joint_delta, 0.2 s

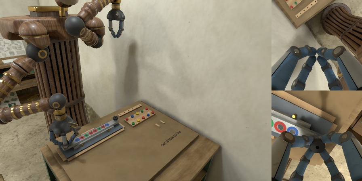R joints 93 57 -104 137 58 -105 165, 419 -365 104, -1 0 -100, -52 -85 1, 33, tips 0 -26 177, 29 1 178, -3 27 178, -24 2 179. L joints -61 107 31 135 -148 -112 -6, 288 252 622, 0 0 -100, 0 -100 0, 10, tips 0 14 179, 14 0 178, 0 -15 179, -14 0 178. Torso joints 416. Base. Camera 1169 -783 867, -49 74 -46, 82 57 4

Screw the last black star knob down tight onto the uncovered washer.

R495504502496504504482502t500498499i502499499m501501499r500500499 L500500500500500500500499i500500500m500500500r500500500 B500500500
